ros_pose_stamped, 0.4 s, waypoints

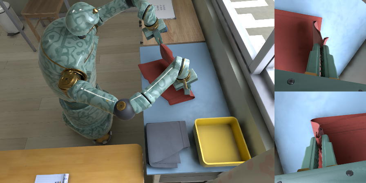R 724 -214 891, 32 10 -94, -89 -32 -33, 8. L 592 40 980, 33 10 -94, 90 28 34, 4. Base. Camera 530 -755 1695, -6 55 -83, 100 2 -6
right_pose: {position: {x: 0.7245, y: -0.2140, z: 0.8907}, orientation: {x: -0.804, y: 0.570, z: -0.104, w: 0.133}}
right_gripper: {position: 0.0078}
left_pose: {position: {x: 0.5922, y: 0.0398, z: 0.9804}, orientation: {x: 0.584, y: 0.793, z: 0.140, w: 0.105}}
left_gripper: {position: 0.0039}
base: {forward: 0.0000, left: 0.0000, turn_left: 0.000}

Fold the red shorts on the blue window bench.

right_pose: {position: {x: 0.7101, y: -0.2191, z: 0.8828}, orientation: {x: -0.802, y: 0.567, z: -0.113, w: 0.147}}
right_gripper: {position: 0.0052}
left_pose: {position: {x: 0.5628, y: 0.0307, z: 0.9633}, orientation: {x: 0.576, y: 0.795, z: 0.151, w: 0.113}}
left_gripper: {position: 0.0013}
base: {forward: -0.0001, left: 0.0000, turn_left: 0.000}
